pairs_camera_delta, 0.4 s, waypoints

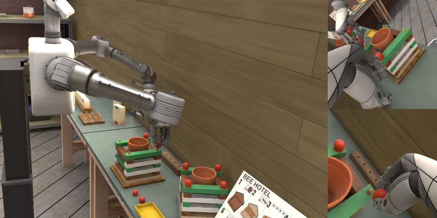R -27 163 1720, -7 94 32, 64 -21 74, 17, tips 16 33 134, 25 66 135, 7 68 135, -11 62 131. L -105 39 1989, -7 94 32, -9 -33 94, 31, tips 15 -27 134, 25 -74 135, 7 -74 136, -12 -74 131. Camera 926, 7 -94 -33

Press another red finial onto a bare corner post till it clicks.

R: position x=-5 y=-5 z=+19 rotation rx=+0.2 ry=+0.0 rz=-0.1 grip=-15 thumb thumb_x=+0 thumb_y=+10 thumb_z=-3 index index_x=-1 index_y=-7 index_z=-2 middle middle_x=+0 middle_y=-3 middle_z=-1 | L: position x=+0 y=+0 z=+0 thumb thumb_x=+0 thumb_y=+1 thumb_z=+0 ring ring_x=+0 ring_y=+1 ring_z=+0
